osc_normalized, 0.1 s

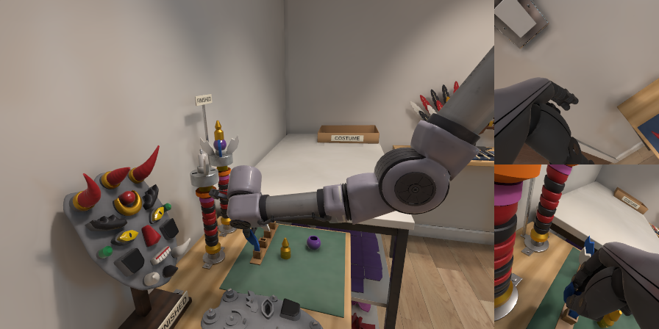R 555 -348 87, 14 0 -99, 0 -100 0, 3, tips 15 39 124, 21 57 125, 5 57 125, -12 41 57, -27 39 53. L 592 424 282, 0 0 -100, -100 0 0, 96, tips 15 12 123, 26 -105 124, 5 -106 125, -16 -106 122, -40 -102 103. Base. Camera 307 264 500, 35 -89 -30, -94 -34 -6

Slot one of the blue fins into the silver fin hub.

[-0.047, 0.000, 0.069, 0.000, -0.001, 0.014, 1.00, 0.000, 0.000, 0.000, 0.000, 0.000, 0.000, 0.000, 0.000, 0.000, 0.000, 0.000, 0.000, 0.000, 0.000, 0.000, 0.000, 0.000, 0.000, 0.000, 0.000, 0.000, -1.00, 0.000, 0.000, 0.000, 0.000, 0.000, 0.000, 0.000, 0.000, 0.000, 0.000, 0.000, 0.000, 0.000, 0.000, 0.000, 0.000, 0.000, 0.000]
